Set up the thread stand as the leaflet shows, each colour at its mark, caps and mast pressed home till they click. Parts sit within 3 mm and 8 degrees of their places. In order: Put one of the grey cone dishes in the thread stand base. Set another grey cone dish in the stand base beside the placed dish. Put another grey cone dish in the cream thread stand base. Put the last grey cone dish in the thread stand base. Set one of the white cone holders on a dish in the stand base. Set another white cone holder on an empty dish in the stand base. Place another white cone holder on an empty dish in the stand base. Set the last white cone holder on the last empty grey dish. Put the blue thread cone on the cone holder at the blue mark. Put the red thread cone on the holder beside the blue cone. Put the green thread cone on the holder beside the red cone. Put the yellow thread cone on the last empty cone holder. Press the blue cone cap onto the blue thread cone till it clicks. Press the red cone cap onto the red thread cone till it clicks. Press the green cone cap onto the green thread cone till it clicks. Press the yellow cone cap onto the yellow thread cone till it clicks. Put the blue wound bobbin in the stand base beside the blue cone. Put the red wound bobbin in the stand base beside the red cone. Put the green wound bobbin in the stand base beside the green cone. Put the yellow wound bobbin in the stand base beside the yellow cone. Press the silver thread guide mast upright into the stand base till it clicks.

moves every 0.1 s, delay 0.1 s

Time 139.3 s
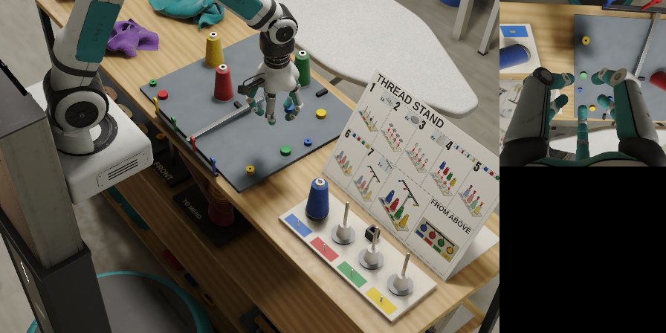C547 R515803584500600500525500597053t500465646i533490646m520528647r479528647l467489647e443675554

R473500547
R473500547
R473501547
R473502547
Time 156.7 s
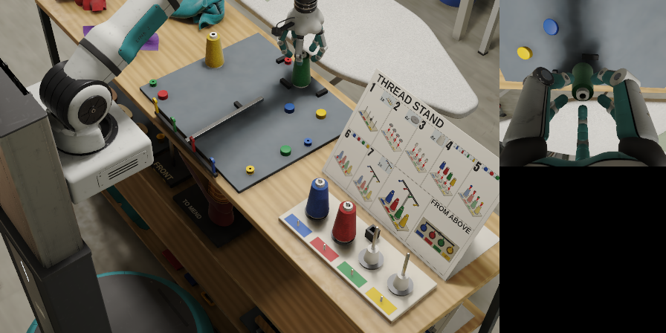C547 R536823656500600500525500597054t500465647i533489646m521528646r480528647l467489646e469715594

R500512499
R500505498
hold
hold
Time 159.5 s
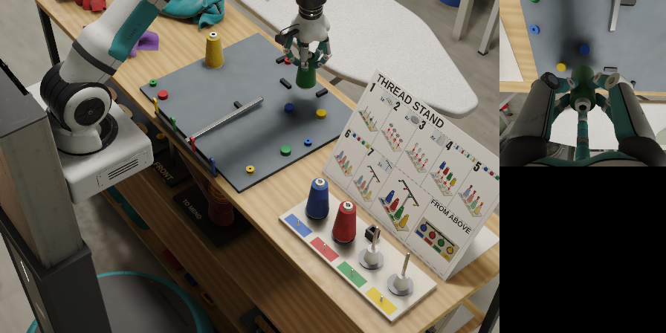C547 R539808628500600501525499597035t500475646i524492646m515520646r484521646l476493646e465696578

R506485445
R507486445
R508486445
R508488445
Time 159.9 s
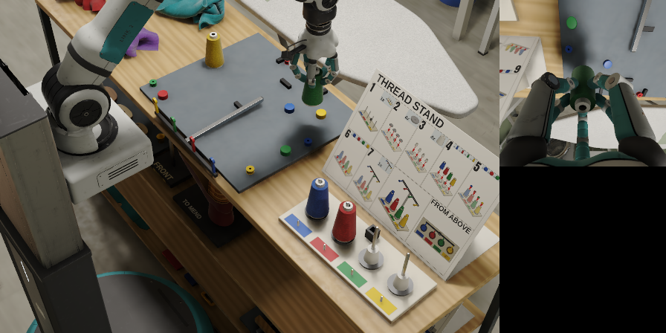C547 R542803608500600501525499597035t500475646i524492646m515520646r484521647l476493646e463690569

R508489445
R509489446
R510489446
R511489446
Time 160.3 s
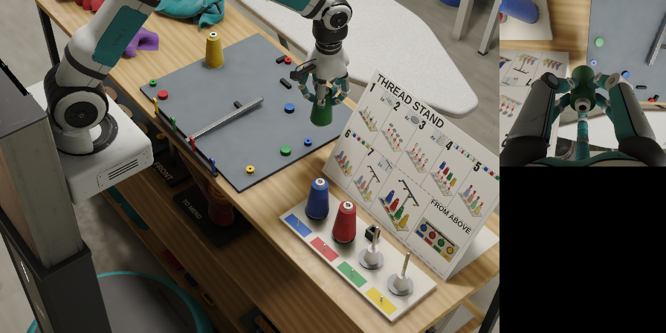C547 R546798585500600501525499597035t500475646i524492646m515520646r484521647l476493646e461685559

R511489445
R512489446
R512489446
R513489447
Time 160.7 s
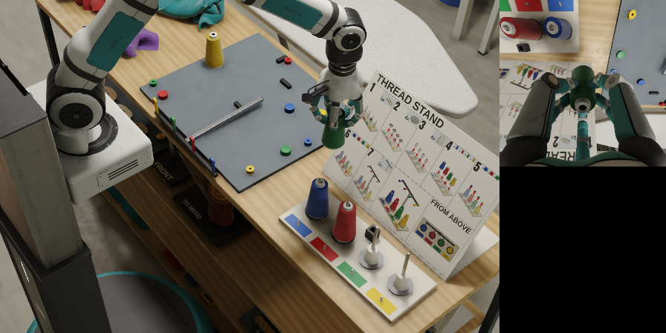C547 R551794562500600501525499597035t500475646i524492646m515520646r484521647l476493646e461684550

R513490447
R514490447
R515491446
R515492447
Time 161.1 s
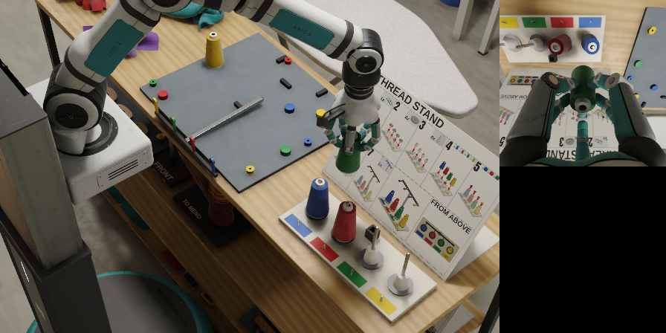C547 R558790536500600501525499597035t500475646i524492646m515520646r484521647l476493646e465686539

R516494447
R517496447
R516498449
R515502455
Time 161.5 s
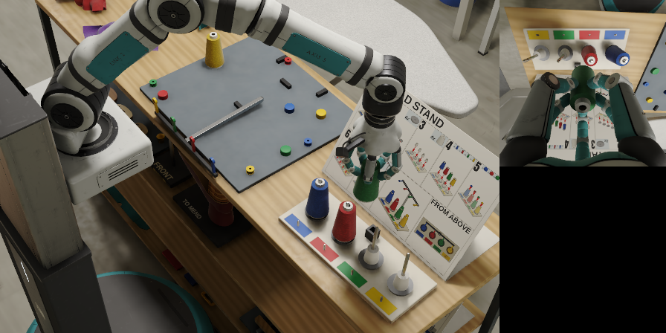C547 R566788514500600501525499597035t500475646i524492646m515520646r484521647l476493646e471692530

R512506463
R507509476l518503491
R503509488
hold
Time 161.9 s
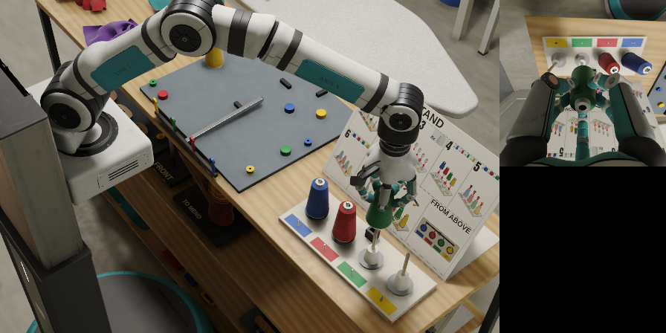C547 R570792502500600501525499597035t500475646i524492646m515520646r484521647l476492646e475697526

R499501500
hold
hold
hold
hold
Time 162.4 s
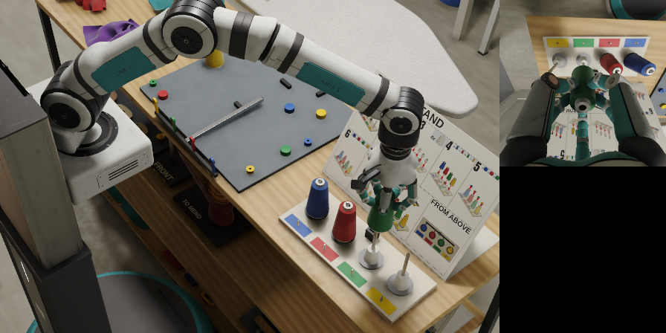C547 R570793502500600500525500597035t500475647i524492646m515520646r484521647l476492646e476698525

R498498501
R497498502
R497498502
hold
hold
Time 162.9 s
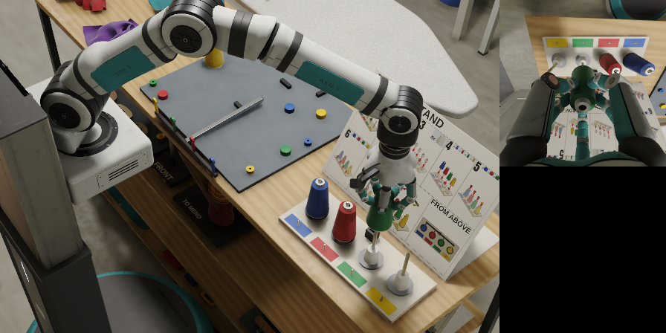C547 R570793503500600500525500597035t500475646i524492646m515520646r485521647l477493646e476698525

hold
hold
Rr513485491l518504490
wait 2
R498502500
R498506499
R498509499
R498513499
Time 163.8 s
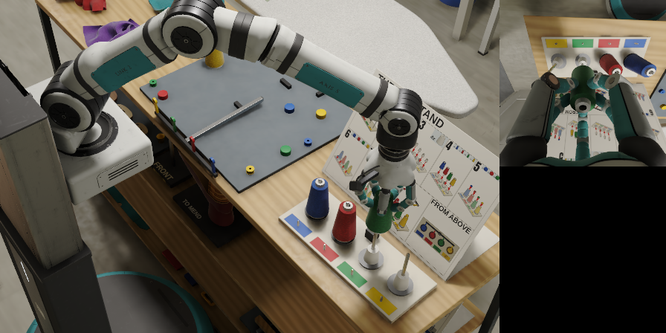C547 R570795502500600500525500597035t500475646i524492646m515520646r485521647l477493646e476698525

R498523500
R498533500
R499538500
R499538500
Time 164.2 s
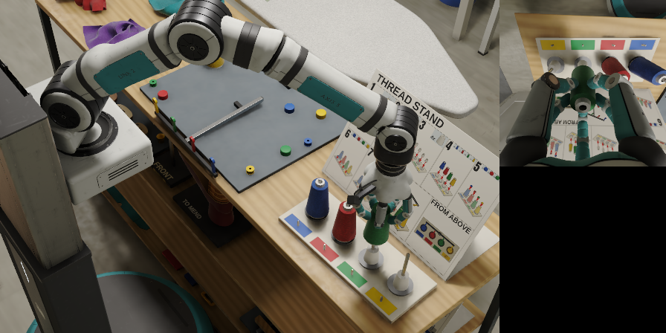C547 R570809502500600500525500597035t500475646i524492646m515520646r485521647l477493646e480703524

R498538500
R498535501
R498524501
R498511500
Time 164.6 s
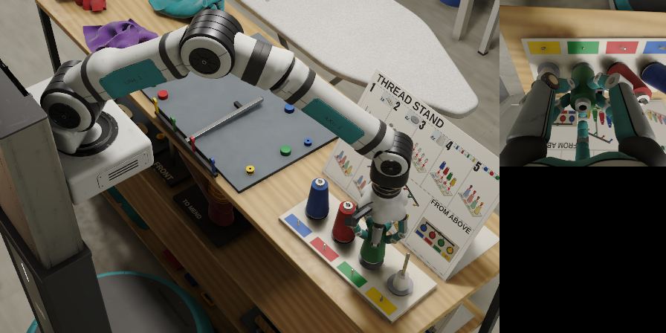C547 R570823502500600500525500597035t500475646i524492646m515520646r485521647l477493646e484709523

R499503500
hold
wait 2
Rt500507497i491504496m494492496r506492496l509502496
Rt500499500i499500500m499500500r500499500l501500500
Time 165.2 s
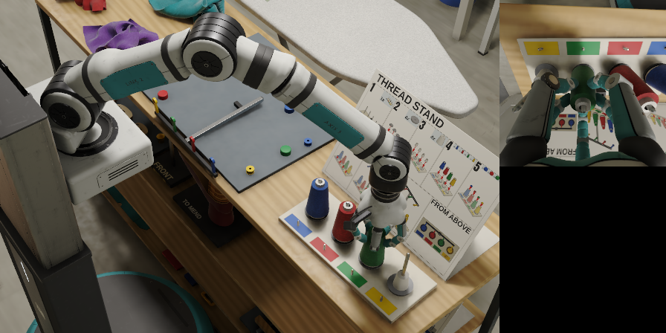C547 R570824502500600500525500597036t500474647i525492646m515521647r484522647l476492646e484710523

Ri501500500m500501500r500501500l499500500
Rr500501500
R498499500t500500499i500500499m500500499l500500499
Rt500499500i501500500m501501500r499501500l499499500
Rt500495500i505499500m503504500r497504500l495498500
Rt500493500i507498500m504505500r496505499l493497500
Rt500495500i505499500m503504500r497503499l495498500
Ri502500500r499501500
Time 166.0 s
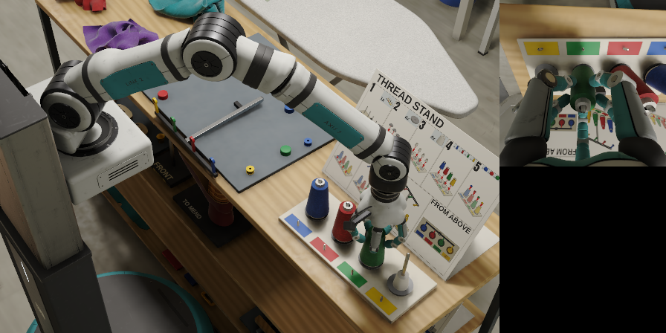C547 R569825502500600500525500597048t500468647i531490646m519525647r481527647l470490646e484710523

hold
hold
R499490501t500498500i501499500m501502500r499501500l498499500
R498480503
R492470511
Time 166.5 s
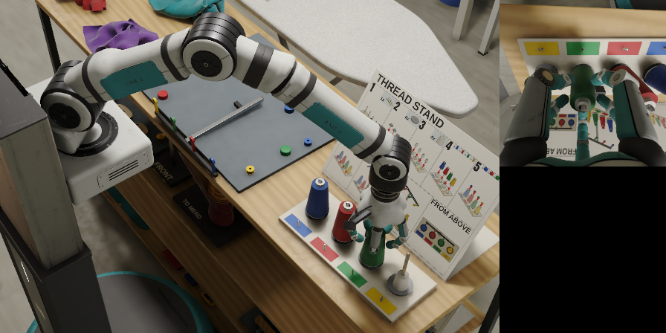C547 R570822502500600500525500597052t500466647i532490646m520528647r480527647l468489646e483708524

R486466522i501500500
R480468535
R475477544
R473485548
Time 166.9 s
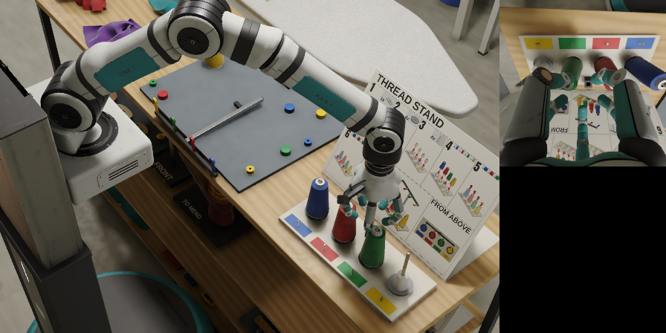C547 R563810514500600500525500597054t500465647i533489646m521529647r479528647l467489646e474695531

R473490549
R472494550
R471496550
R471498550
